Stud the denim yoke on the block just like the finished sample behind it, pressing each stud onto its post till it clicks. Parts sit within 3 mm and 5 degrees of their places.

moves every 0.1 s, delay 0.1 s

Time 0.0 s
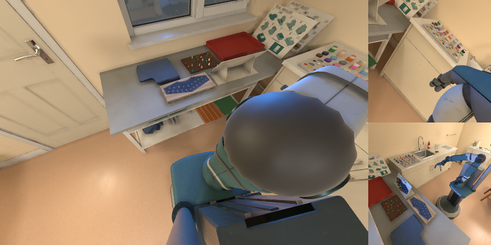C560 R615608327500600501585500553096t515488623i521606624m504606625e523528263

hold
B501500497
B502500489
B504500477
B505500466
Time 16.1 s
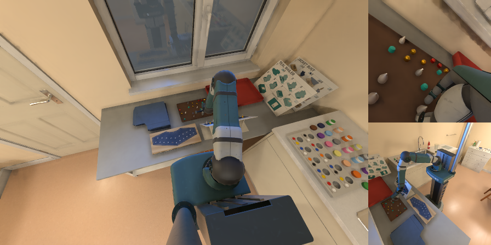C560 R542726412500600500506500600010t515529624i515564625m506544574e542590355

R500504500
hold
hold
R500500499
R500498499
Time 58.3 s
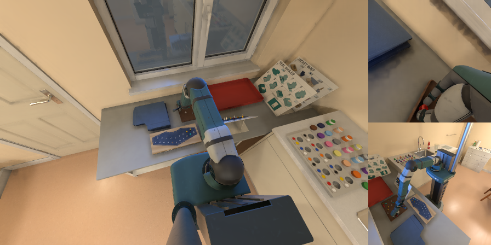C560 R489727421499600500473500596003t515534624i515560626m507543575e513597353

Rt500505499i501494499m500500497
Ri501494498m500500497
Rm500500497
Rm500500497
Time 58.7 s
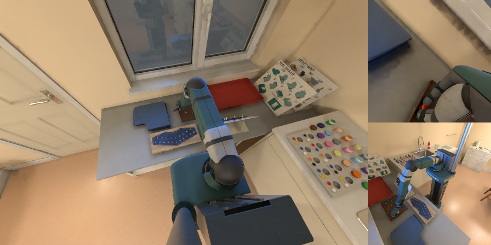C560 R489727421499600500473499596002t515534624i516559626m507544571e513597353

Rm500500497
R500500499
R500490499
R501479498
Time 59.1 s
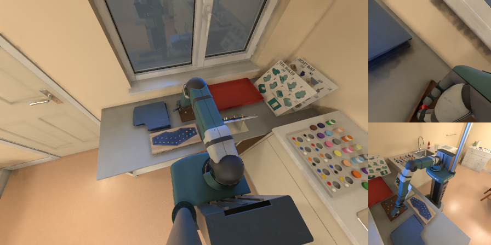C560 R489726420500600500473500596002t515534625i516559625m507544568e513596353

R501471493500499500500
R502471483
R504475468500499500500
R506481455499498500500
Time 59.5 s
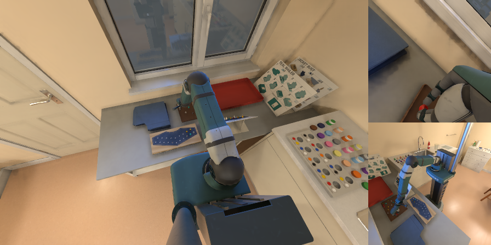C560 R490715415500600500472499596002t515534625i516559625m507544568e513582349

R506489448499498500500
R506496445499498500500t501505499
R506500444499497500500
R506501444500497500500
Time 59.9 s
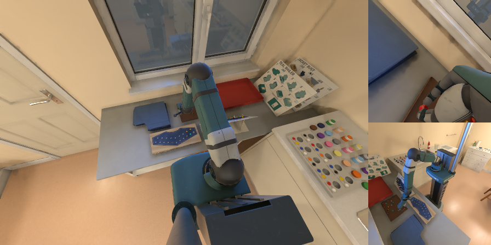C560 R493711393500600500469500595002t515534625i516559625m507544568e512573344

R506501445500497500500
R506501445499497500500
R505501448499497500500
R505502452499497500500
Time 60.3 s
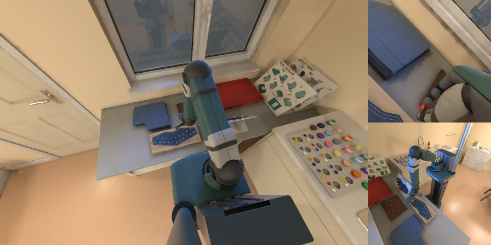C560 R496711370500600500465499594002t515534625i516559625m507544568e510570342

R504506465499497500500
R502509479
R500506491
hold
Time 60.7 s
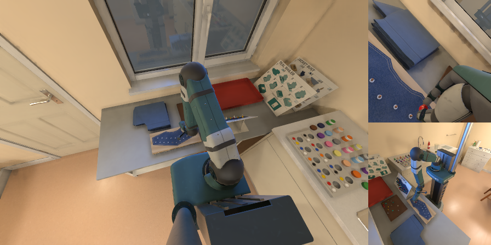C560 R497713357500600500462500593002t515534625i516559625m507544568e507573343

Rt502506498i500496499
hold
hold
hold
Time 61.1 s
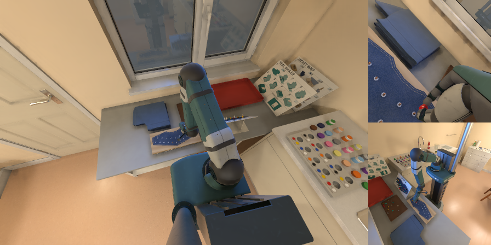C560 R497713357500600500462500593002t516535624i516560626m507544568e507573343

R500509500
R501517500
R501516500
R500510501
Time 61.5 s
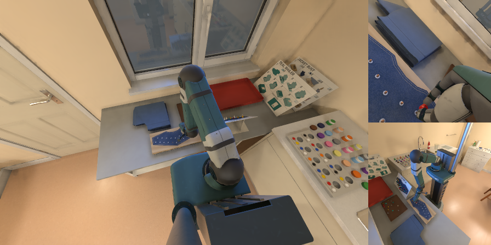C560 R497718357500600500462500593002t516535624i516560626m507544568e506578345

R500507500
R500505500t500504499
R500503500
hold
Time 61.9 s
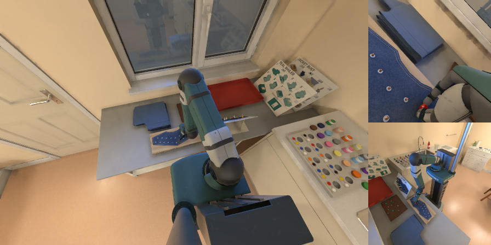C560 R497721357500600500462500593002t516535624i516559626m507544567e506581346

hold
Rt500504499
Rt500501500i500499500
Rt500499500i500501500
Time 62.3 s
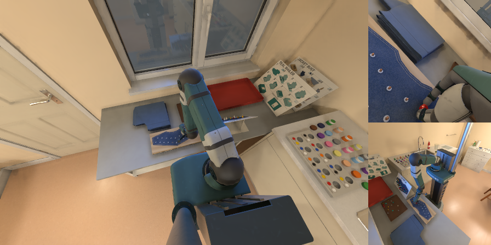C560 R497721357500600500462500593002t516534624i516559626m507544567e506581346

Rt500497500i499503500
Rt500496500i499505500
hold
Rm500500502
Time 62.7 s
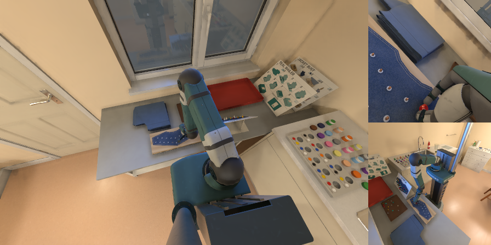C560 R497721357500600500462500593008t516531625i515563626m507544567e506581346

hold
R500498500
R500489500i500499500m500500502
R501479502
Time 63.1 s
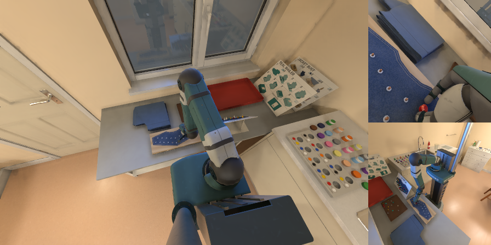C560 R497719357500600500462500593010t516530625i515565626m507544570e506579345

R504477511500502500500t499499500m499500502
R507481522500504500500m499500502
R510489537500506500500m500500502
R513496548500507500500m500500502
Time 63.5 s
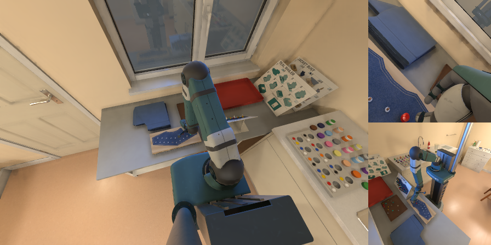C560 R499711366500600500467500594010t515529625i515564626m506543572e512570343

R515499553500508500500m500500502
R516500553500508500500
R516500553500507500500
R516500553500506500500
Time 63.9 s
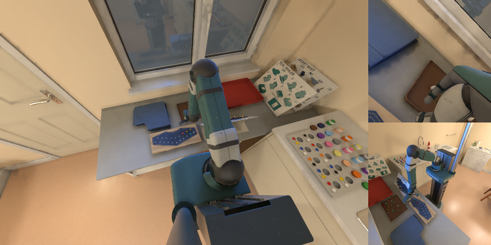C560 R505711388500600499478501597010t515529625i515564626m506543574e519572346

R516499553501505500500
R516499552501505500500
R516499553501505500500
R516500553500504500500
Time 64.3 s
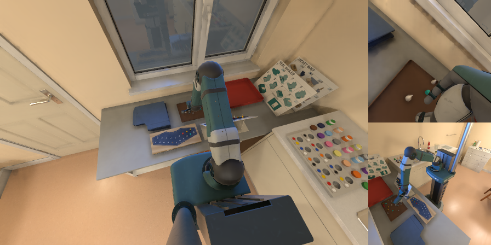C560 R511711411500600499485500599010t515529625i515564626m506543574e525577350

R516501553501504500500
R515502552501504500500
R514508548501503500500
R513514542501503500500
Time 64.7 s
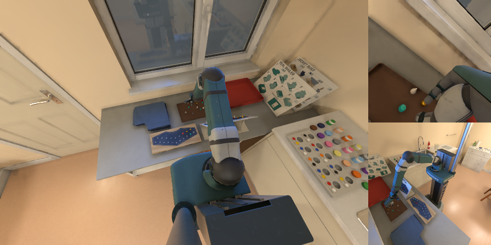C560 R517713433500600499491501600010t515529625i515564626m506543574e529588354

R509517528
R504515514
R502509505
R501503501
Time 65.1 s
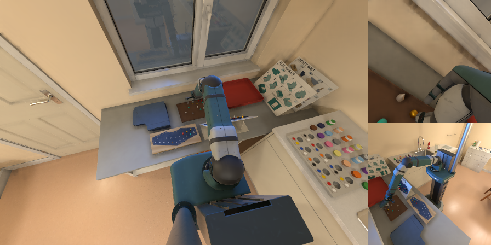C560 R520718441500600500492500600010t515529625i515564626m506543574e530598356

R500500499500500500500
R500500499
hold
R500502500
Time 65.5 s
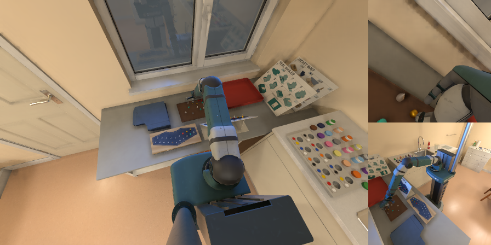C560 R520718440500600500492500600010t515529625i515564626m506543574e530598356

R500508500
R500514499
R500516500
R500514500t500502500i500499500
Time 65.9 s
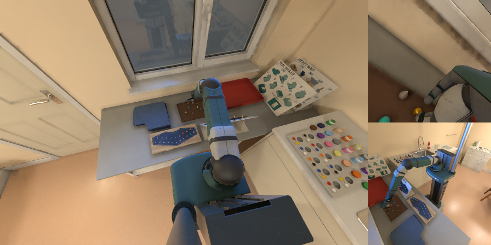C560 R520723440500600500492500600010t515529625i515564626m506543574e530602357

R500511500
R500509499
hold
hold
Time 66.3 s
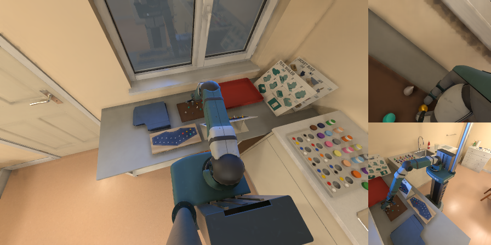C560 R520727440500600500492500600007t515531625i515563626m506543574e530605357

R500502500t500505500i501493500
hold
Rt500505500i501492500
Rt500501500i501493499
Rt500505498i501492497m500500499
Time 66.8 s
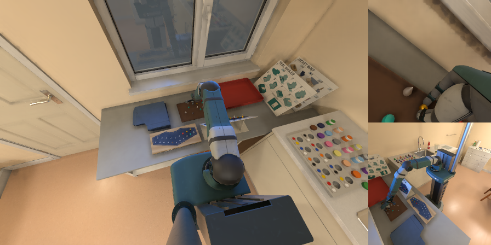C560 R520726441500600500492500600003t515534625i515560627m506543574e530605357

Ri501492497m500500497
Rt501508498i502490497
Rm500500497
Rt501507499m500500497
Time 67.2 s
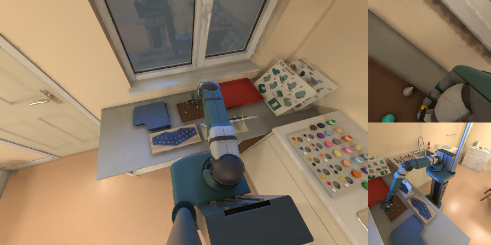C560 R520726441500600500493500600002t515535624i516559627m506543571e530605357

Rm500500497
hold
R500501498
R500491498
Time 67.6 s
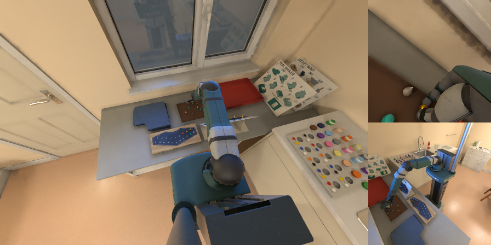C560 R520726441500600500493500600001t515535625i516559627m506544568e530605357

R499480498
R498472493
R496471484500499500500
R493475470500498500500
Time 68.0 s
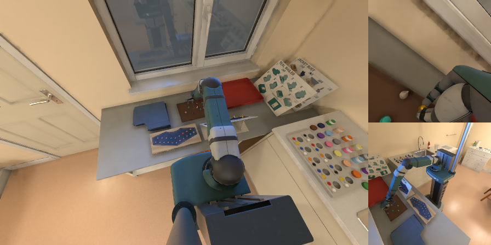C560 R519718438500600500492500600002t515534625i516558626m506544568e529594355

R490481458499497500500
R488489450499497500500
R488495448499497500500
R488499448499496500500i501492498m500500499
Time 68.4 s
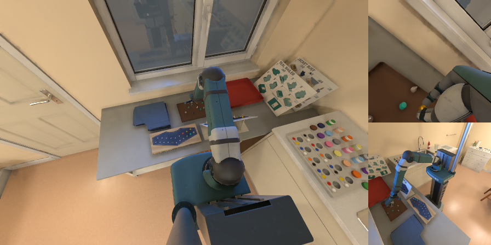C560 R515711420500600500488500599002t515534625i516558626m506544568e527579351

R487501447500496500500
R487501447500496500500
R487500447499495500500
R487500447499495500500
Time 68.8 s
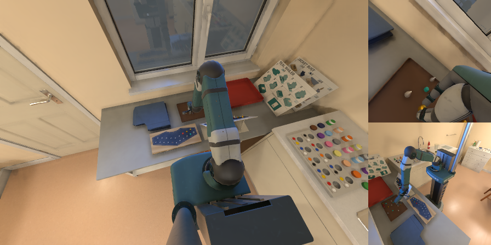C560 R510711398500600501482499598002t515534625i516558627m506544567e523573347

R487501447499495500500
R487501448499494500500
R486500448499493500500
R486501447500493500500
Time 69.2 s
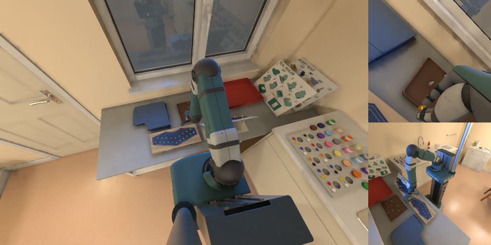C560 R505711376500600500474500597002t515534625i516558627m506543567e517570344

R487501447500493500500
R488501450499492500500
R488502455499492500500
R491506468500494500500
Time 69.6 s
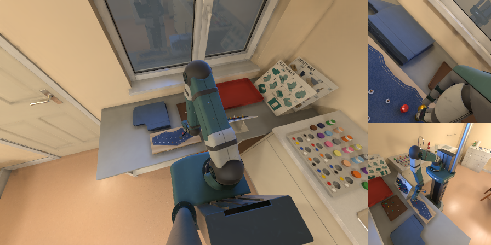C560 R501711355500600500464500593002t515534625i516558627m506543567e508572342

R494508481500496500500
R497506491
hold
hold
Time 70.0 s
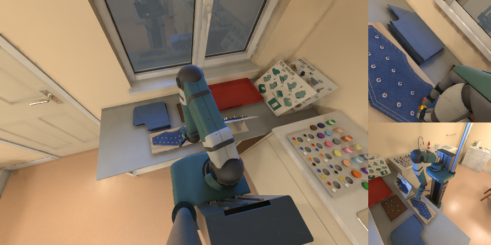C560 R499713347500600500459500591002t515534625i516558627m506543567e505575343

Rt502508498
hold
hold
R499508501
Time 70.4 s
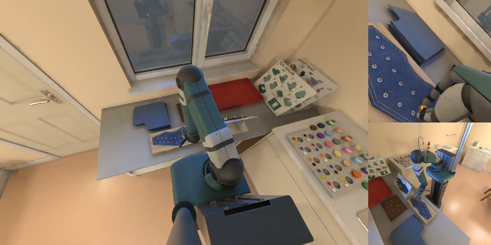C560 R499713347500600500459500591002t516534625i516558627m506543567e505575343

R499515501
R500515500
R500510500
R501507499
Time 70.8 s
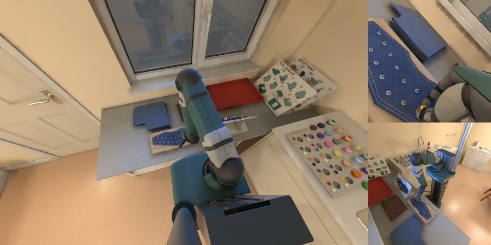C560 R498719347500600500459500591002t516534625i516558627m506543567e504581345

R500505500
hold
hold
hold
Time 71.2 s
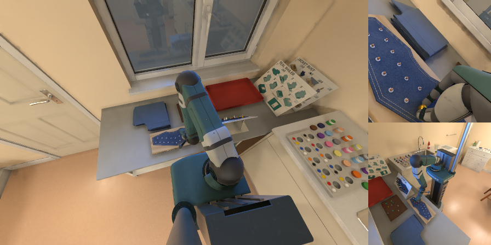C560 R498720347500600500459500591002t516534625i516558627m506543567e503583346

R500501500
Rt500506498i500494498
Rt500502499i500498499
Rt500499500i500501500
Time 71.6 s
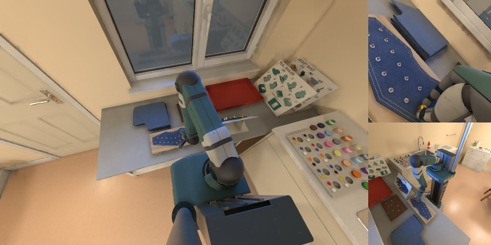C560 R498720348500600500459500591002t516534625i516558627m506543567e503583346

Rt500497500i500503500
Rt500495500i500505500
Rt500492500i499508499m500500502
Rt499497499i499505499m500501504
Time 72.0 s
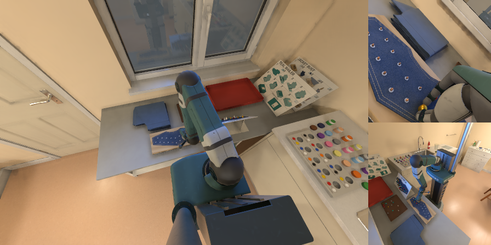C560 R498720347500600500459500591008t516530625i516562626m506544567e503583346

Ri499502499
R500498500t500502500m500501503
R500489500t500501500i500499500m500500502
R500480502500501500500t500501500m500500502
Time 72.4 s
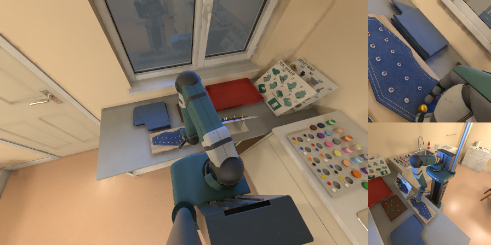C560 R498720347500600500459500591012t515528625i515565625m506544571e504581345

R501478512500502500500
R502482524500504500500m500500502
R503489540500506500500
R504496551500506500500m500499501
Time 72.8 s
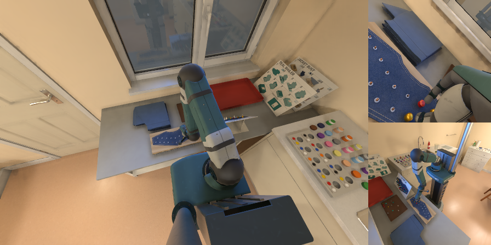C560 R499712355500600500463500593011t515529624i515565626m506544573e509571342

R504499556500506500500
R505499557500506500500
R506499557500506500500
R506500557500505500500
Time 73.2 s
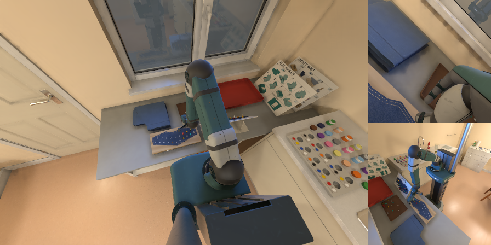C560 R500711378500600500471500596010t515529624i515565626m507543574e515571344

R505500557500504500500
R505502556501504500500
R505508553501503500500
R505513547501503500500
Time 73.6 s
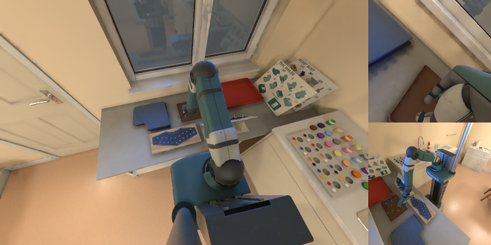C560 R502712402500600500478500597010t515529624i515565626m507543574e519577348

R504516531
R502515516
R501510506
hold
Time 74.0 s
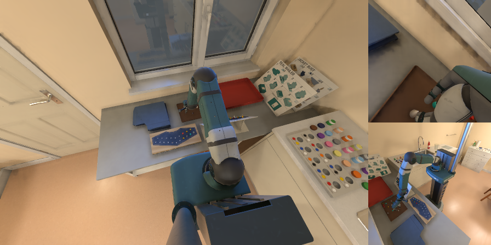C560 R503718413500600500480500598010t515529624i515565626m507543574e520585352

hold
hold
R500507499
R500514499
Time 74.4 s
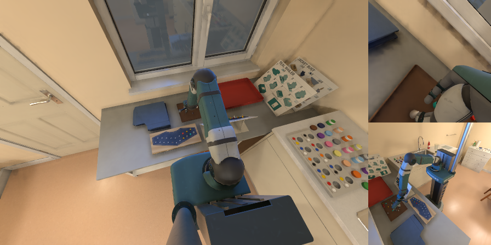C560 R503719414500600500480500598010t515529624i515565626m507543574e520586352

R500516500
R501514500t500501500i500498500
R501511500t500505499i501495499m500500499
R500509499t500501500i500499500m499500500
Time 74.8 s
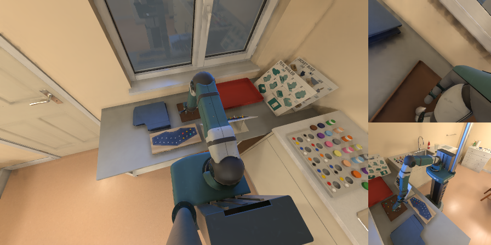C560 R503725413500600500480500598009t515530624i515564626m507543574e520591353

R500505500
R500502500t500499500m500500501
Rt500504500i500496500
hold
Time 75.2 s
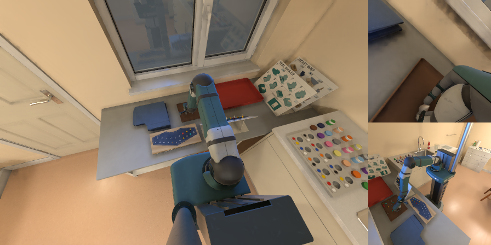C560 R503727414500600500480500598006t515532624i516561625m506543574e519592354

hold
Rt499500500i500499500
Rt500504499i501495499m500500498
Rm500500497
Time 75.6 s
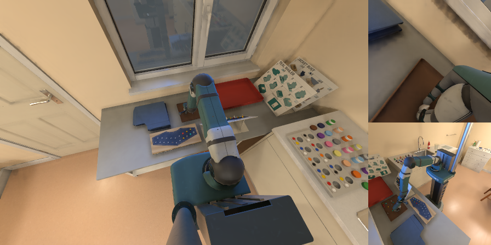C560 R503727414500600501480499598003t515533624i516560626m506543574e519592354

Rt500505499i501494499m500500497
R500502499499500500500i501494498m500500497
Rm500500497
Rt501505499m500500497
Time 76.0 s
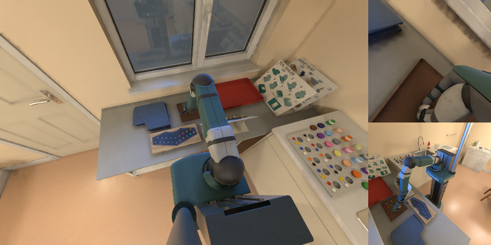C560 R503727414500600500480500598002t515534624i516559626m506543571e519592354

hold
R501500499
R501491499
R500479498
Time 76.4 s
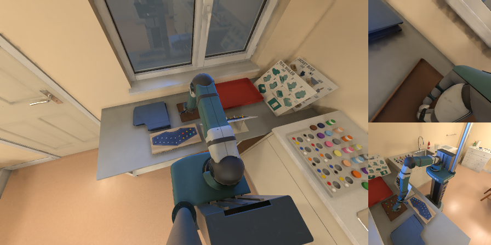C560 R503726413500600500480500598002t515534625i516559625m507543568e520591353

R499471493
R497471484500499500500
R495476470500497500500
R492481458500496500500
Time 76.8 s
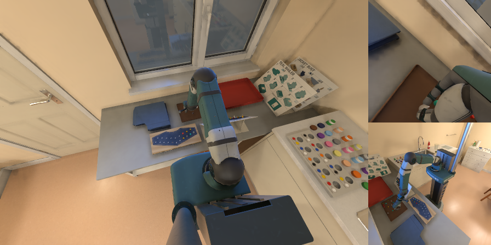C560 R502715409500600500479499598002t515534625i516559625m507543568e519579349

R491489451499496500500
R491496449499495500500
R490500447499495500500
R490500447500494500500
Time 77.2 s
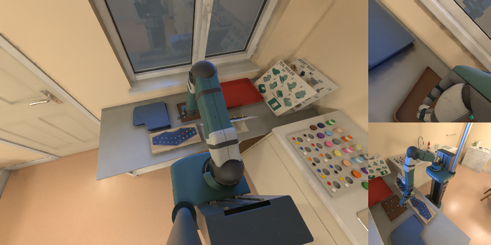C560 R499711388500600500472500596002t515534625i516559625m507543568e515572345

R490500447500494500500
R490501447499493500500
R490501448499493500500
R490501448499492500500
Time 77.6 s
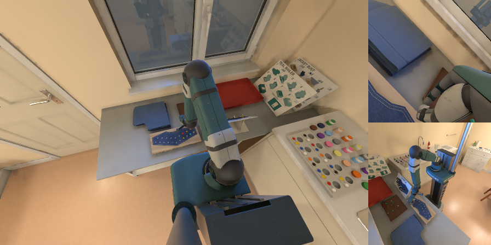C560 R496711366500600500463500593002t515534625i516559625m507543568e508570341

R490501450499491500500
R491502455500492500500
R493505468500494500500
R495508481500496500500
